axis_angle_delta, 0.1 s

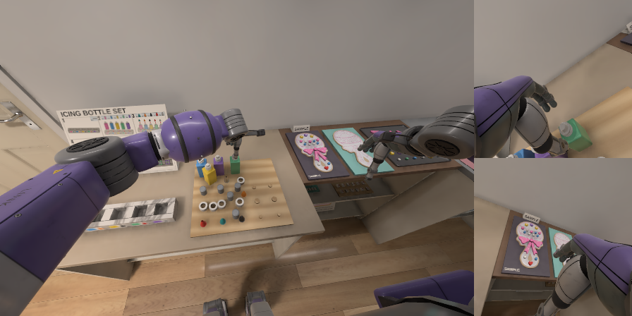R 332 -450 1062, 0 0 -100, 88 -48 0, 96, tips 15 -12 123, 21 106 124, 4 106 125, -13 107 122. L 530 -73 976, 0 0 -100, -100 3 0, 58, tips 15 -10 124, 24 -83 125, 6 -83 126, -10 -40 66. Base. Camera 84 -12 1430, 65 -10 -75, -15 -99 0

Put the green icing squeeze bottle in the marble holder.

right position: 0.0 0.0 0.0; thumb: 0.0 0.0 0.0
left position: 0.0 0.0 -2.3; rotation: -0.01 0.07 -1.00 0.5; gripper: 5.9; thumb: 0.0 0.0 0.0; index: 0.0 0.0 0.0; middle: 0.0 0.0 0.0; ring: 0.0 0.0 0.0
